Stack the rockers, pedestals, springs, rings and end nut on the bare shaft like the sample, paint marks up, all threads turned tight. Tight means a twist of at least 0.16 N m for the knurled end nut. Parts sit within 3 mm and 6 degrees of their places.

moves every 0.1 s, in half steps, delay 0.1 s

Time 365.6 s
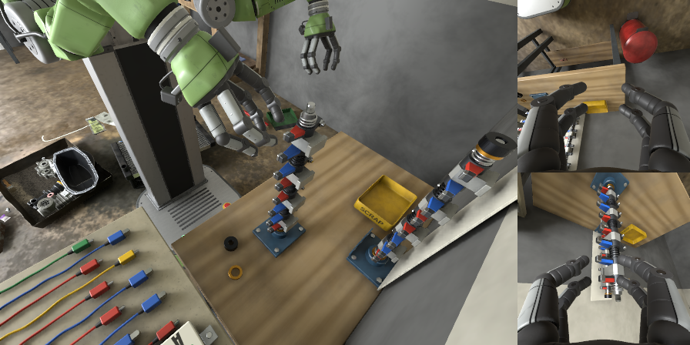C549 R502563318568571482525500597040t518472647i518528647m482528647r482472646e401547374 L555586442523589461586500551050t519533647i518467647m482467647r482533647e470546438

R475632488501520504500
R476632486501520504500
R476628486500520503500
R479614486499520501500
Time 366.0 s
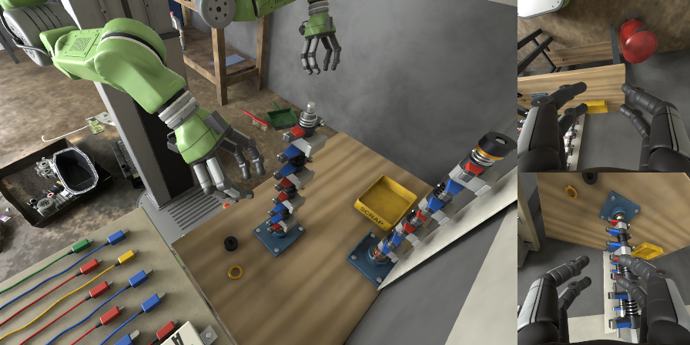C549 R497587316563573475536500593040t518472647i518528647m482528647r482472646e396549377 L555587442523589461586500551050t519533647i518467647m482467647r482533647e471547438

R482596489499518501500
R489568491500512500500
R493546495500508500500
R497520497
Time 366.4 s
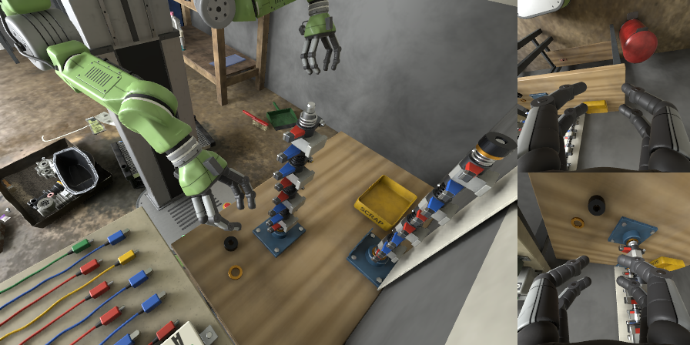C549 R494608313559574468547500588040t518472647i518528647m482528647r482472646e395552378 L555587442523589461586500551050t519533647i518467647m482467647r482533647e471547438

R497508500
R497500500
hold
hold
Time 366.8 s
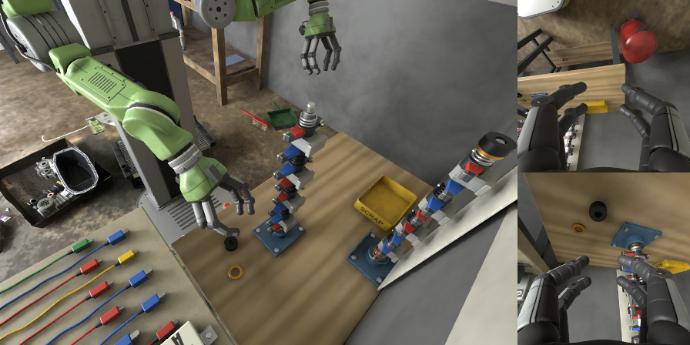C549 R493611313559574467549500587040t518472647i518528647m482528647r482472646e395552378 L555587442523589461586500551050t519533647i518467647m482467647r482533647e471547438

hold
R500498500
R501498499
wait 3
Rt500498501i500502501m500502501r500498501
Rt500488503i500512503m500512503r500488503
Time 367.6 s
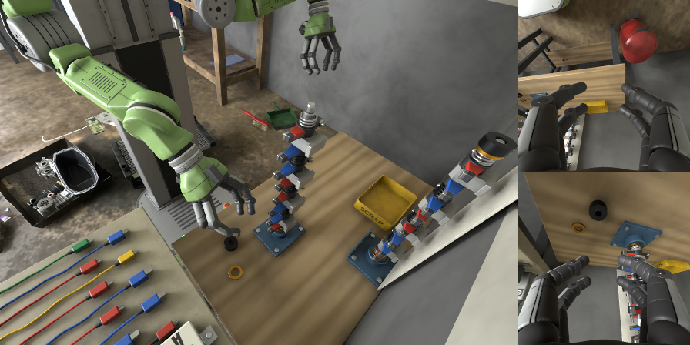C549 R494610313559574467549500587040t518472647i518528647m482528647r482472646e395552378 L555587442523589461586500551050t519533647i518467647m482467647r482533647e471547438

Rt500473504i500528503m500528503r500472504
Rt500460500i500538500m500539500r500462501
Rt500467497i500534497m500535497r500466497
Rm500521496
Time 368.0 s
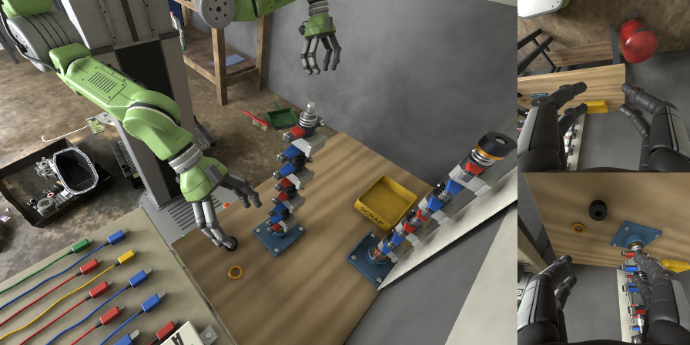C549 R494610313559574467549500587105t518438650i518559650m482560650r482440650e395552378 L555587442523589461586500551050t519533647i518467647m482467647r482533647e471547438

hold
Rt500498499
hold
R496504496503502503500t500510500i500496500m500495500r500504500
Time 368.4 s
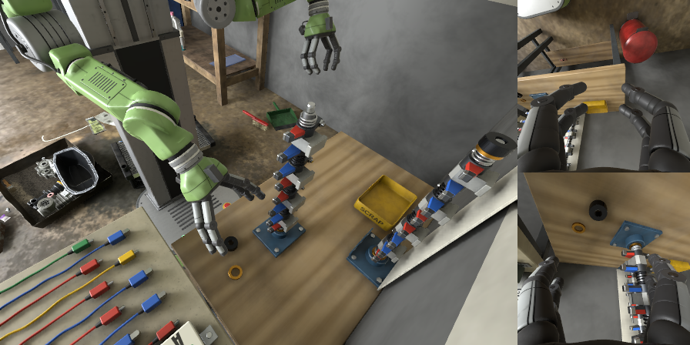C549 R494610313559574467549500587126t518426647i518573647m482574647r482427647e395552378 L555587442523589461586500551050t519533647i518467647m482467647r482533647e471547438

R493510487507506510500t500513500i500490500m500490500r500510500
R491520473512512519500i500489500m500489500r500511500
R490530460519520529500t500507499i500490499m500489499r500510499
R493536452528526539500t500505499i500490499m500489499r500510499
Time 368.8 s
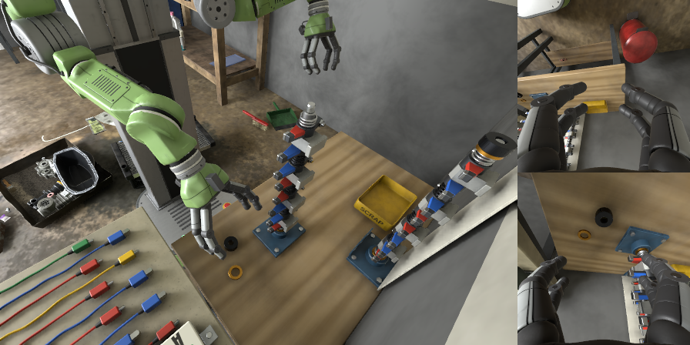C549 R492614309549581469554500584107t518439647i518563647m482563647r482437647e399552375 L555586442523589461586500551050t519533647i518467647m482467647r482533647e471547438

R501540448538528547500t500505500i500489500m500489500r500511500
R509540448541528550500t500505500i500488500m500488500r500512500
R516534458539522545500t500506500i500488498m500487497r500512498
R515524469533516535500t500507500i500488494m500488493r500512494
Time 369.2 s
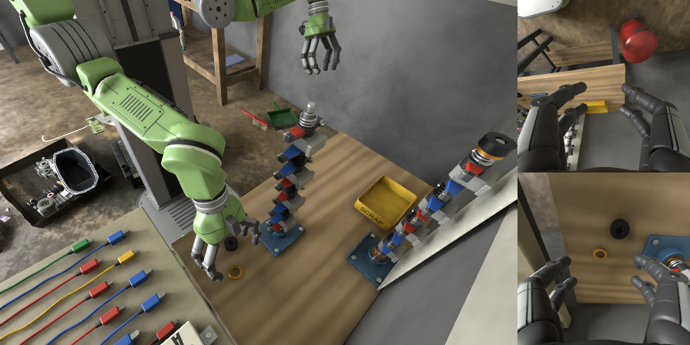C549 R492623299516598485569500572088t518446647i518549647m482549647r482451647e420549358 L555587442523589461586500551050t519533647i518467647m482467647r482533647e471547438

R508514482525512524500t500508500i500487488m500487487r500513488
R502506490515508513500t500508498i500487486m500488487r500513486
Rt500509495i500489490m500489491r500511490
Rt500509491i500490495m500490496r500510495
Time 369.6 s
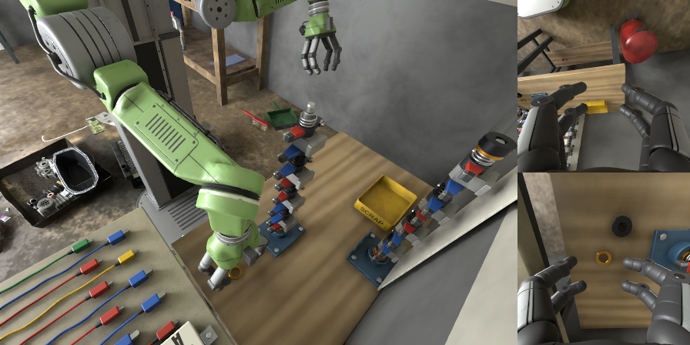C549 R494626295500600500575500567057t518457644i518530632m482530632r482470632e438539343 L555587442523589461586500551050t519533647i518467647m482467647r482533647e470546438

Rt500510488i500491499m500494499r500509499
R500500500t500511489i500494499m500495499r500506499
Rt500509493m500496500r500504500
Rt500508497
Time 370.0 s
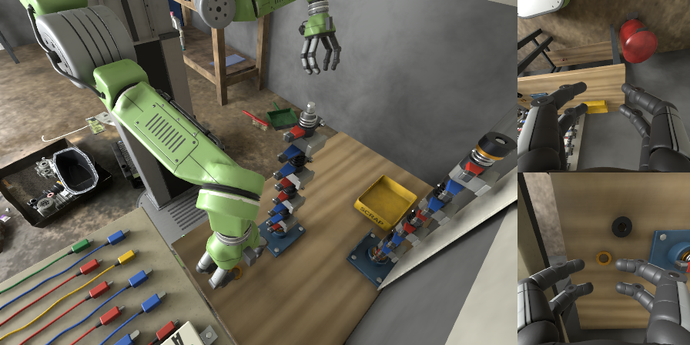C549 R494627296500600500574500567036t518471631i518522630m482523630r482478631e438539343 L555587442523589461586500551050t519533647i518467647m482467647r482533647e470546438

Rt500507499i500499500r500501500
Rt500500499i500496499m500497499r500503499
R497514503t500503500i500499500m500500499r500500499
R499532501500498500500t500501500i500497500m500497499r500503499
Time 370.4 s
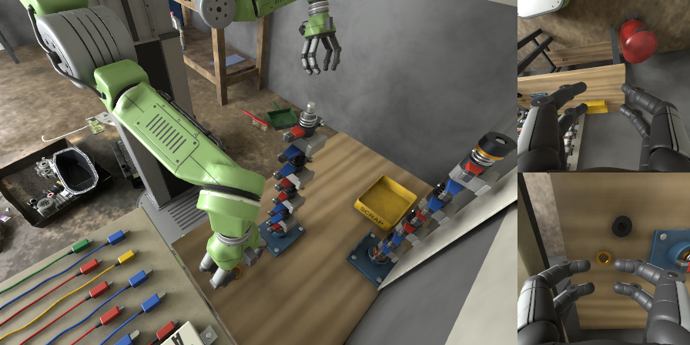C549 R494627295500600500574500567029t518475630i518520630m482521630r482479630e438539343 L555587442523589461586500551050t519533647i518467647m482467647r482533647e470546438

R499542501i500501501m500501501r500499501
R500538500t500502501m500501501r500499501
R499526501t500501500
R499508501499500499500t500501500i500501500m500501500
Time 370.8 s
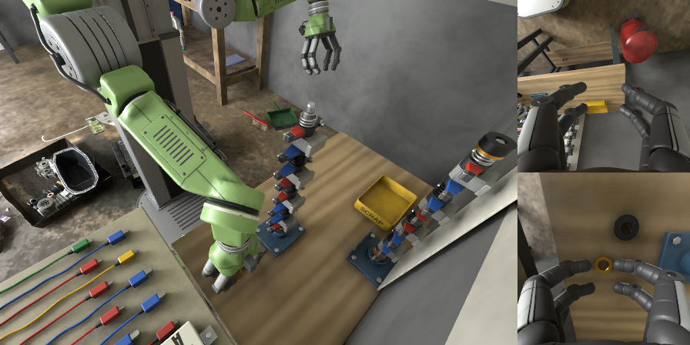C549 R494636296499600501574500567027t518478631i518521631m482521631r482479631e441539340 L555587442523589461586500551050t519533647i518467647m482467647r482533647e470546438

hold
hold
R496514501t500502500i500498500m500498500r500502500
R496532501t500505500i500495500m500495500r500505500
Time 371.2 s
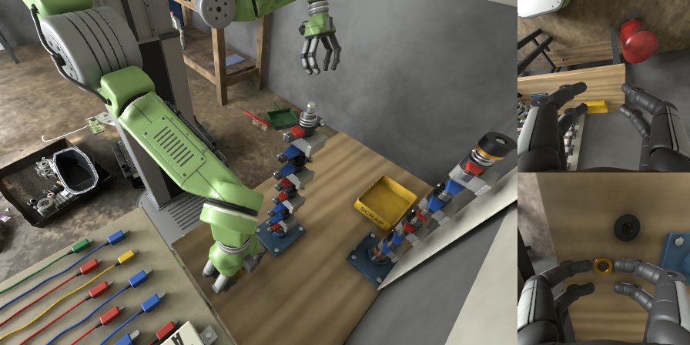C549 R494636296500600500574500567027t518478631i518521631m482521631r482479631e440539340 L555587442523589461586500551050t519533647i518467647m482467647r482533647e470546438

R497536500t500505500m500495500r500505500
R499526499t500504500i500495500m500495500r500505500
R497514500t500503500i500495500m500495500r500505500
Ri500495500m500495500r500505500
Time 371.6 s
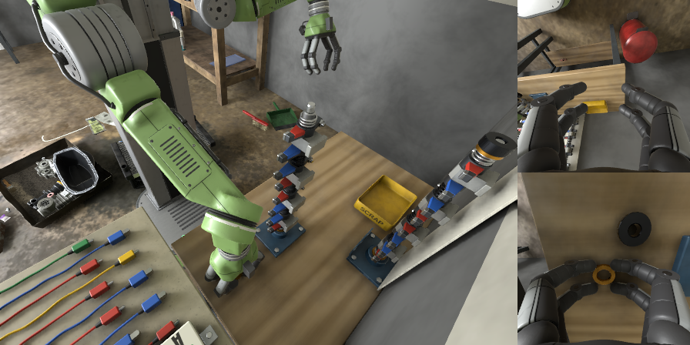C549 R494642295500600500574500567016t518484630i518516631m482516630r482484630e444537337 L555587442523589461586500551050t519533647i518467647m482467647r482533647e470546438

Rt500503500i500495500m500495500r500505500
Rt500503500i500495500m500495500r500505500
Rt500504500i500495500m500495500r500505500
Rt500499500i500495500m500500499r500506500
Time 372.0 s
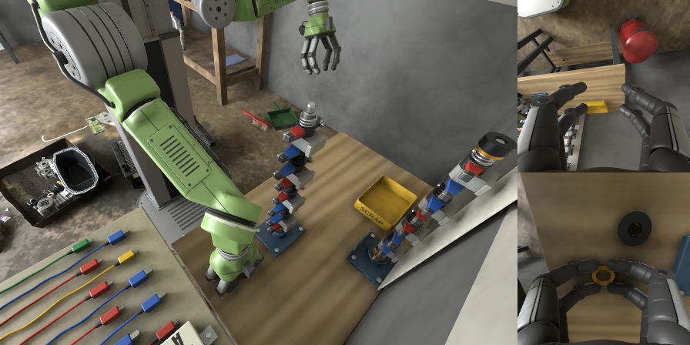C549 R493642295500600500574500567009t518487631i518512631m482511631r482488632e444537337 L555587442523589461586500551050t519533647i518467647m482467647r482533647e470546438

Ri500494499m500500499
Rr500507499
R497504503500500500500i500493499
hold
Rr500508498
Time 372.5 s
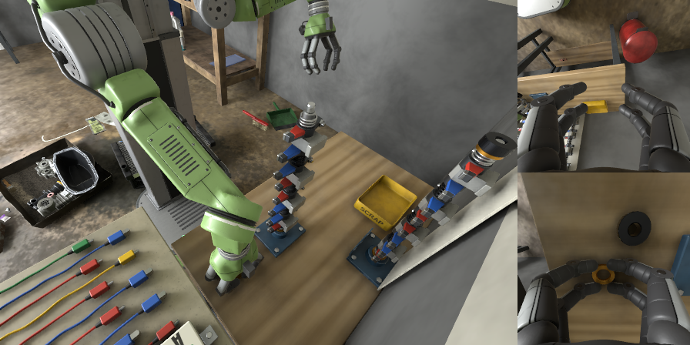C549 R494642295500600500574500567010t518486631i518512632m482512631r482488632e444537337 L555587442523589461586500551050t519533647i518467647m482467647r482533647e471546438

Rt500501500i500497498r500504498
Rt500503499i500494496m500496498r500507496
Rt500505498i500491495m500493497r500510494
Ri500491495
Rm500494497
R496498501
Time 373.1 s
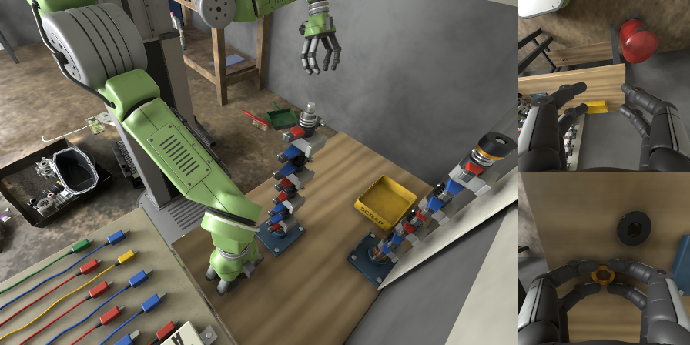C549 R494642295500600500574500567009t519487630i518512632m482511630r482488632e444537337 L555587442523589461586500551050t519533647i518467647m482467647r482533647e471547438

R496490501
R497474503
R501456501
R508432500
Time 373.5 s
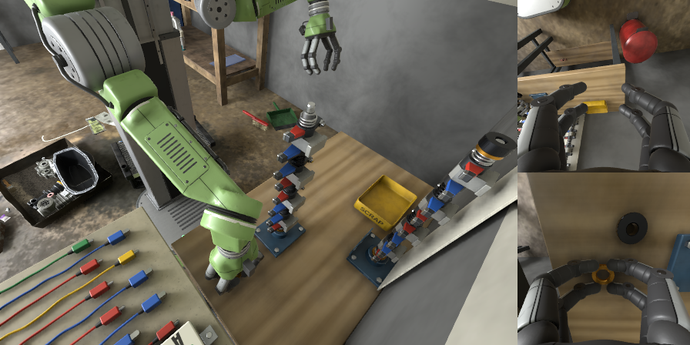C549 R493639296500600500574500567009t519487631i518512632m482511630r482488632e442539339 L555587442523589461586500551050t519533647i518467647m482467647r482533647e471547438

R518408499
R530386497500502500500
R536376494
R541368492501502501500
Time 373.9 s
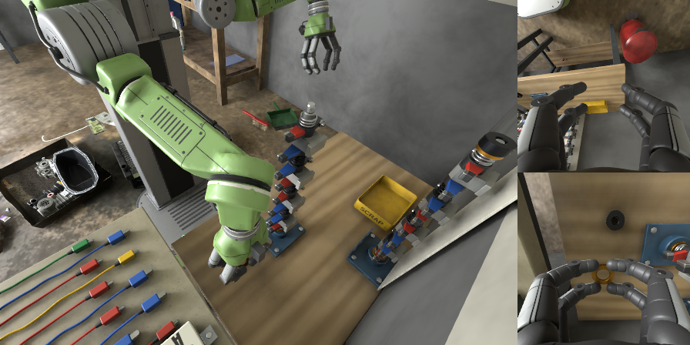C549 R498619295501600499574500567009t519487631i518512632m482511630r482488632e439538343 L555587442523589461586500551050t519533647i518467647m482467647r482533647e470546438

R541366492501502501500
R543364493501504501500e535448484
R541366495501506501500e538444482
R543364499
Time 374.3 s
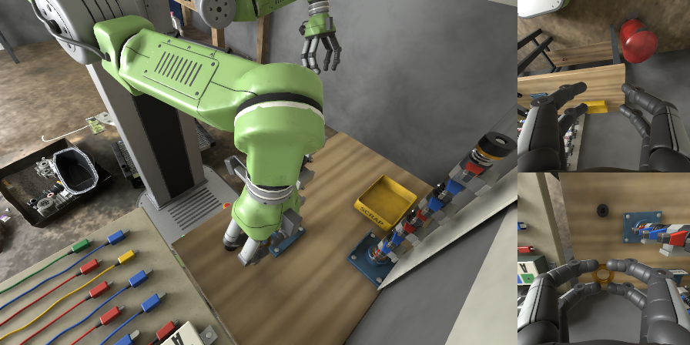C549 R507592294500600499576500565009t519487631i518512632m482511630r482488632e444529341 L555587442523589461586500551050t519533647i518467647m482467647r482533647e471546438

R542364504503504500500
R542366516501504501500
R541368530
R539376554
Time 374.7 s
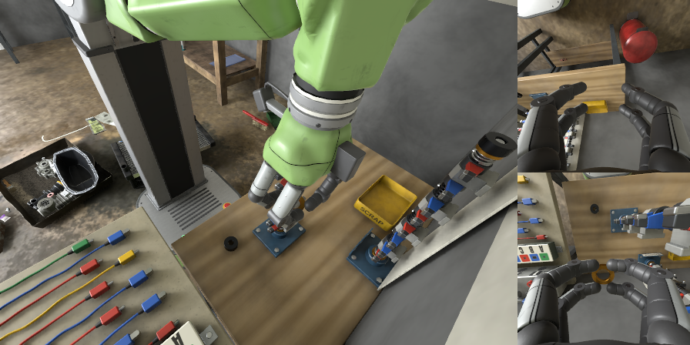C549 R516565296500600499578500563009t519487631i518512632m482511630r482488632e451515339 L555587442523589461586500551050t519533647i518467647m482467647r482533647e470546438

R534390572501496499500
R527416582501494499500
R517442580501492501500
R509466563
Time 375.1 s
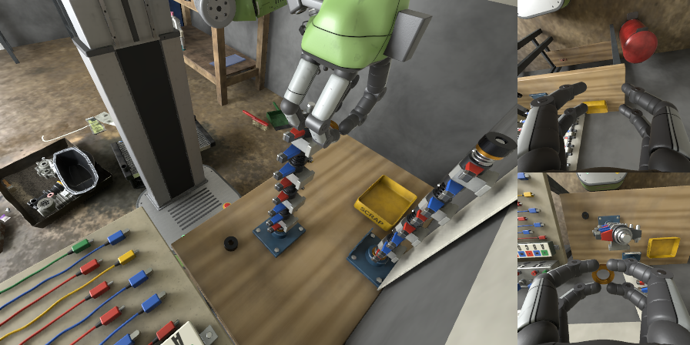C549 R523545310501600499576500565009t519487631i518512632m482511630r482488632e455502344 L555587442523589461586500551050t519533647i518467647m482467647r482533647e470546438

R505480541501496501500
R501492521
R498496507
hold
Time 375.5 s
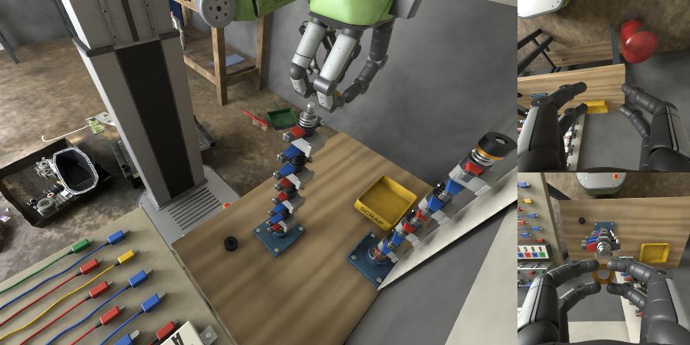C549 R524541318500600499574501567009t519487631i518512632m482511630r482488632e456499349 L555587442523589461586500551050t519533647i518467647m482467647r482533647e470546438

hold
hold
hold
R496498501
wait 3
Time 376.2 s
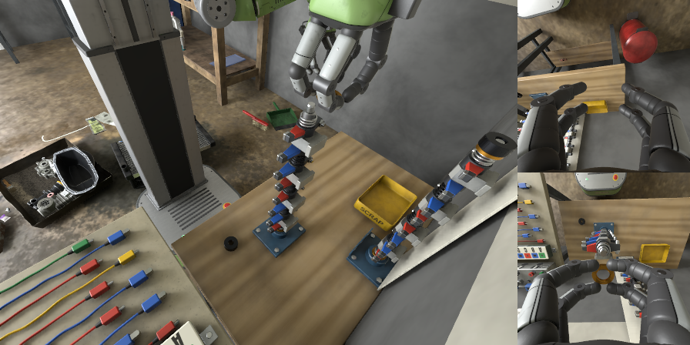C549 R524541318500600499574500567009t519487631i518512632m482511630r482488632e456498349 L555587442523589461586500551050t519533647i518467647m482467647r482533647e470546438

R488504508501500499500
R481510518
R478514523
R479514522
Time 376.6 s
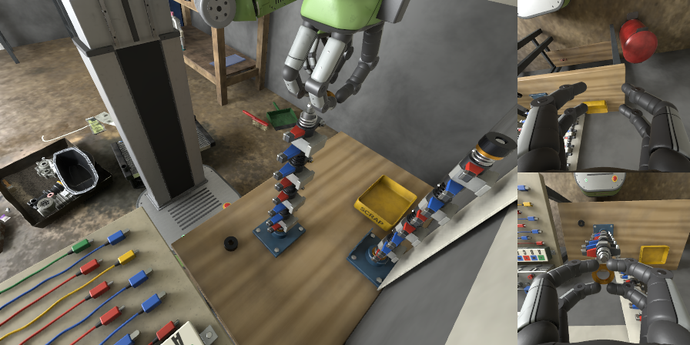C549 R521543320501600500574500567009t519487631i518512632m482511630r482488632e453501351 L555587442523589461586500551050t519533647i518467647m482467647r482533647e470546438

R485516514
R493520504501500501500
R497524500
R499524499e501522499 Le500498500
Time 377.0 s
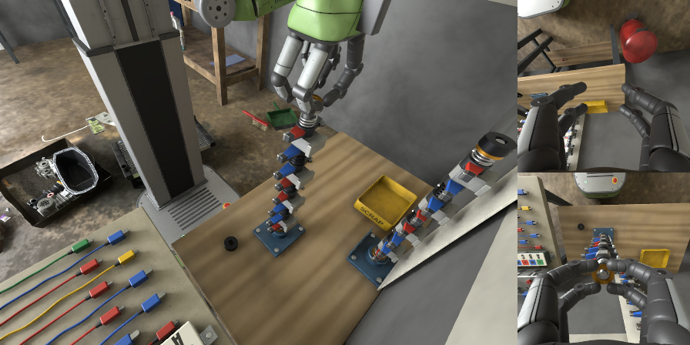C549 R520547322500600500574500567009t519487631i518512632m482511630r482488632e451503352 L555587442523589461586500551050t519533647i518467647m482467647r482533647e470546438

R497518500e501514499 Le500506500
R496512501t500504497i500491496r500509496
R496506501
hold
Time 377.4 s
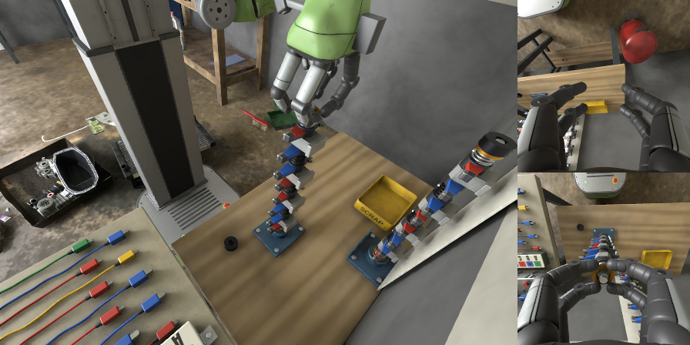C549 R520550322500600500574500567009t519487630i518512632m482511630r482488632e451506352 L555587442523589461586500551050t519533647i518467647m482467647r482533647e471547438

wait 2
Rt500502499i500495498m500497499r500505498
R497496500t500500501i500499500m500499500r500501500
Rt500499500i500501500m500501500r500499500
R496494501t500498500i500502500m500502500r500498500
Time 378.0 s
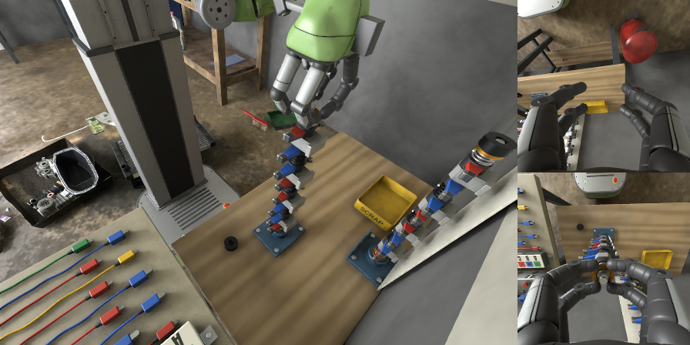C549 R520550322500600500574500567009t519487631i518512632m482511631r482488632e451506352 L555587442523589461586500551050t519533647i518467647m482467647r482533647e471547438

R496480501500498500500t500497500i500503500m500503500r500497500
R494464503500496500500t500496500i500506500m500505500r500494500
R477458508500490500500t500491500i500510499m500510500r500490499
R454468515500482500500t500487500i500514499m500514500r500487499
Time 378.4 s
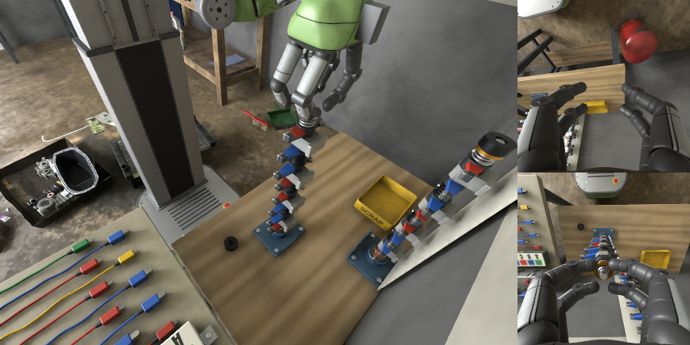C549 R520545323500600500573500569017t519483631i518516632m482515631r482484632e450502352 L555587442523589461586500551050t519533647i518467647m482467647r482533647e471547438

R434494520500470500500t500488501i500512499m500513500r500488499
R424524518500462500500r500492499
R426562508501456501500
R434594499501452501500
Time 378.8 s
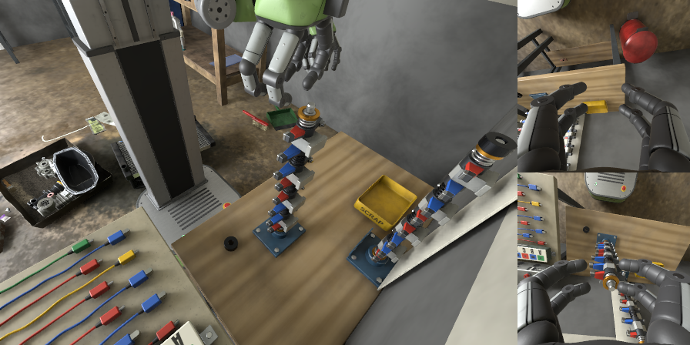C549 R509545326501600500559500581042t519471632i518528631m482528631r482472631e441506356 L555587442523589461586501551050t519533647i518467647m482467647r482533647e471547438

R442616491501452501500t500501499
R447622487500452503500
R453624484499454501500
R458624481500454500500
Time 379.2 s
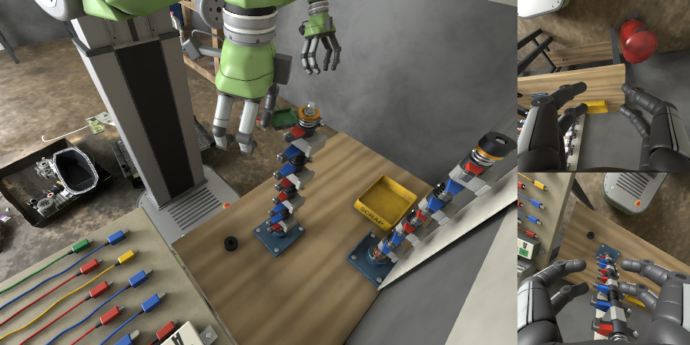C549 R497567324500600501528499596043t519470631i518530631m482529631r482470631e430523358 L555587442523589461586500551050t519533647i518467647m482467647r482533647e471547438

R470622479499454499500
R480624475499450499500
R487624471499450499500
R491624470499450499500
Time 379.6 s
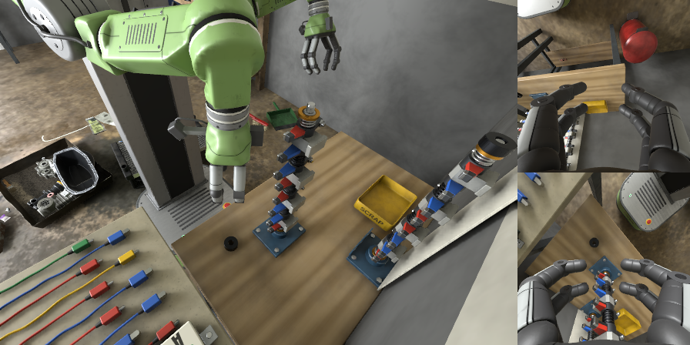C549 R490596319499600501490499599043t519471631i518530631m482529631r482470631e425541358 L555587442523589461586500551050t519533647i518467647m482467647r482533647e471547438

R491624473499450499500
R493622474497452497500
R495610480497460497500
R499594487497470497500
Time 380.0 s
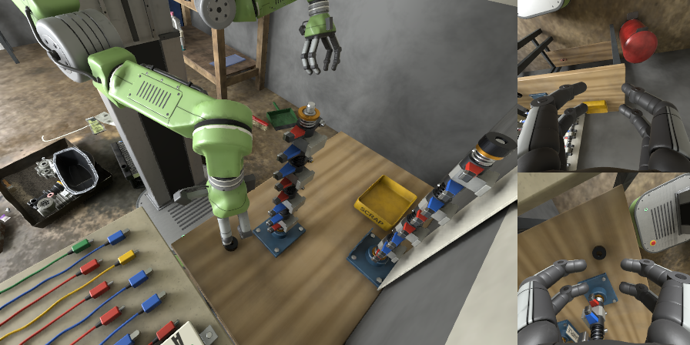C549 R489619314499600502460498592043t519471631i518530631m482529631r482470631e426546356 L555587442523589461586500551050t519533647i518467647m482467647r482533647e471547438

R503568494497482497500
R503542500497492497500
R501520501
hold
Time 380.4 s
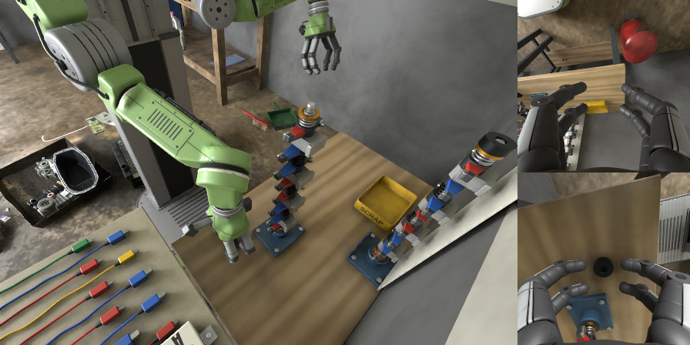C549 R489635312499600501447499585043t519471631i518530631m482529631r482470631e429547354 L555587442523589461586500551050t519533647i518467647m482467647r482533647e471547438

hold
hold
R500498500
R500500500t500503500i500497500m500497500r500503500
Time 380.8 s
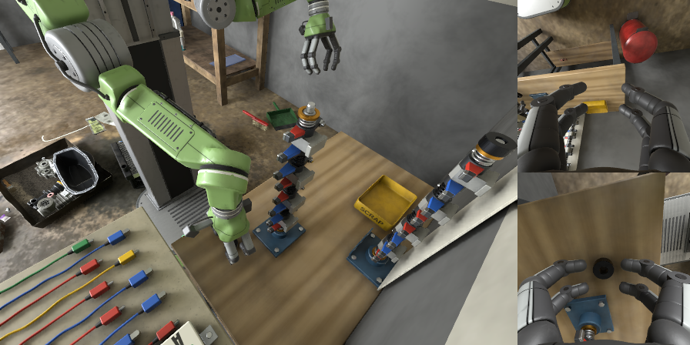C549 R489635312500600500447500585043t519471631i518530631m482529631r482470631e429548354 L555587442523589461586500551050t519533647i518467647m482467647r482533647e471547438

R501508501t500509500i500491500m500491500r500509500
R500516503t500512500i500488500m500488500r500512500
R500522503i500488500m500488500r500512500
R499522501t500506500i500494500m500495500r500505500
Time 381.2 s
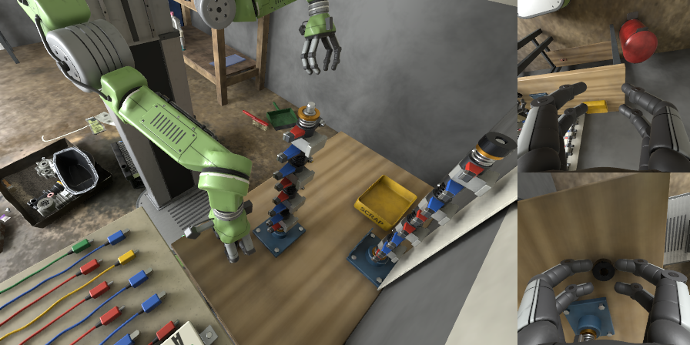C549 R489638312500600500447500585024t519481631i518521631m482521631r482479631e430548353 L555587442523589461586500551050t519533647i518467647m482467647r482533647e471547438

R499520501t500505500i500494500m500495500r500505500
R500514500t500495499i500497499m500497499r500503499
R499508501t500497498i500493497m500493497r500507497
R499502501t500499497i500491495m500491495r500509495
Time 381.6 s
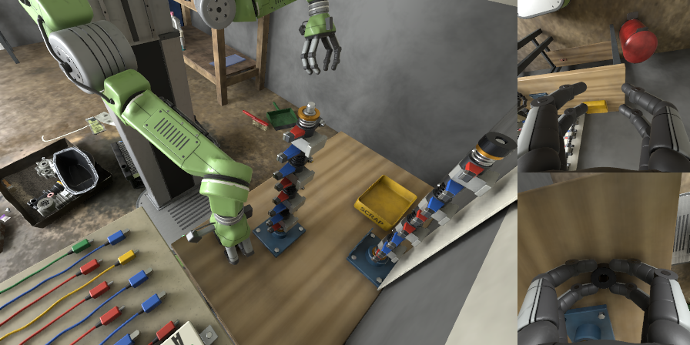C549 R490642313500600500447500585017t519481630i518515630m482514630r482485630e432548352 L555587442523589461586500551050t519533647i518467647m482467647r482533647e471547438

Rt500503498i500490495m500491495r500510495
Rt500503498i500490494m500491495r500511494
Rt500503499i500489494m500491495r500512494
R500496500t500505499i500487494m500488495r500515494
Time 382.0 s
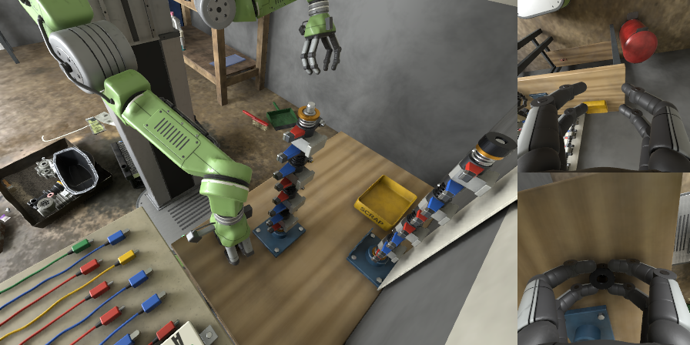C549 R490642313500600500447500585014t519484628i518513630m482512629r482484630e431548352 L555587442523589461586500551050t519533647i518467647m482467647r482533647e471547438

R499482501500498500500i500486493m500488494r500516493
R496464504500494500500t500506498i500486493m500488494
R492440512500486500500
R493420522500476500500r500516491
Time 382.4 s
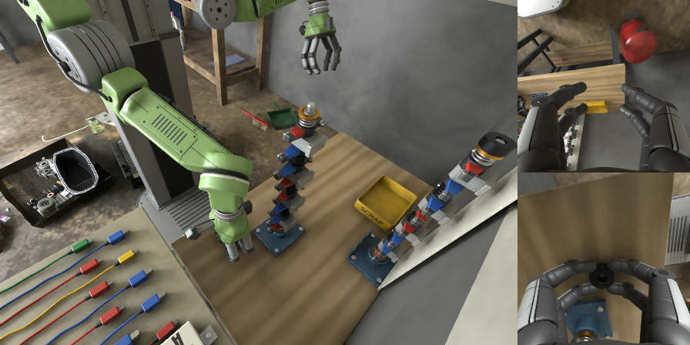C549 R489637313500600500444500583013t519484629i518513631m482511630r482485631e430548354 L555587442523589461586500551050t519533647i518467647m482467647r482533647e471547438

R494404532500466500500
R496394539500458500500
R501388543501454501500
R511386544501454501500t499505498i500487493m500489494r500515492
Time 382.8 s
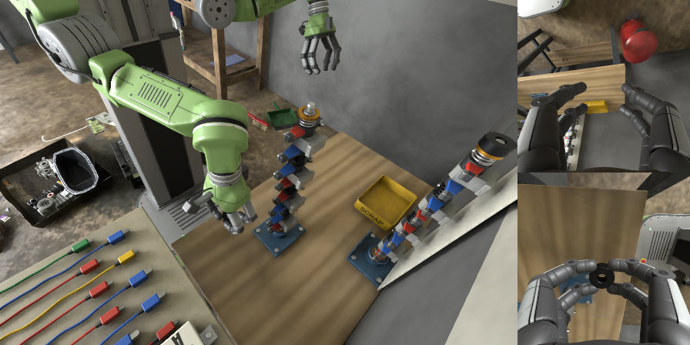C549 R489614321501600499423501563013t519484629i518513631m482511630r482485631e422547361 L555587442523589461586500551050t519533647i518467647m482467647r482533647e471547438

R519386545501456501500
R525386545501458501500
R532386544503460503500t500505497m500490494
R537384542503460503500t500504497i500488493r500513492
